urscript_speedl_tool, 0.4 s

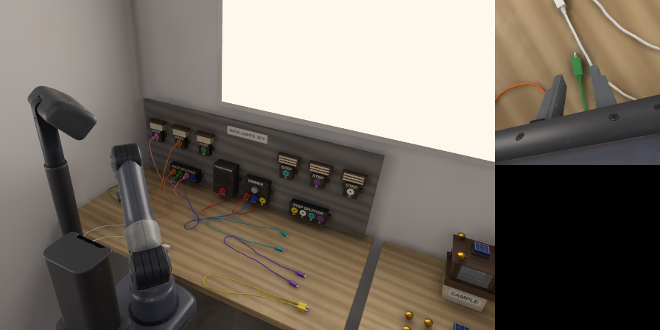R -426 981 1287, 33 89 -33, -72 1 -70, 33. Base. Camera 1037, 2 49 87, 100 -4 0

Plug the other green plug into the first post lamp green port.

speedl(in_tool([-0.003, -0.006, 0.080, -0.09, -0.01, 0.13]), a=5)
rq_move(204)
set_base([0.000, 0.000, 0.000])
